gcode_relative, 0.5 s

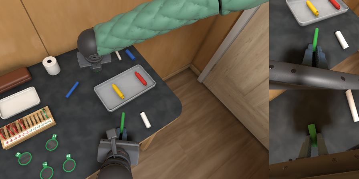R 835 -678 838, 16 -30 -94, -88 -48 0, 16. L 668 -434 838, 10 -76 -64, -99 -13 0, 10. Camera 632 -263 1419, 4 -51 -86, -98 -20 8

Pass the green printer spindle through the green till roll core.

T1 G91 G1 X-11.6 Y8.0 Z51.5 A-0.6 B1.4 C6.6 S0.0
T2 G91 G1 X-0.3 Y0.6 Z54.4 A0.1 B0.1 C-7.6 S0.1
